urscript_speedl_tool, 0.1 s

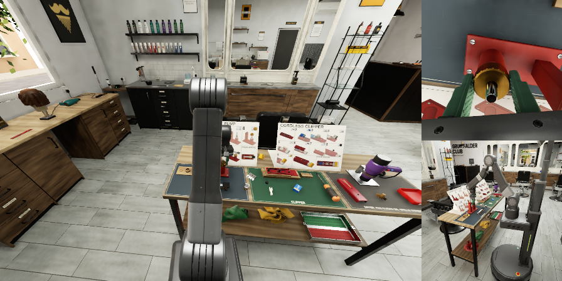R 73 612 633, 0 100 0, -99 0 -17, 41. Base. Camera 1551, 0 57 82, 100 0 0

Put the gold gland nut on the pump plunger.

speedl(in_tool([0.000, 0.000, 0.000, 0.00, 0.00, 0.00]), a=5)
rq_move(136)
set_base([0.000, 0.000, 0.00])
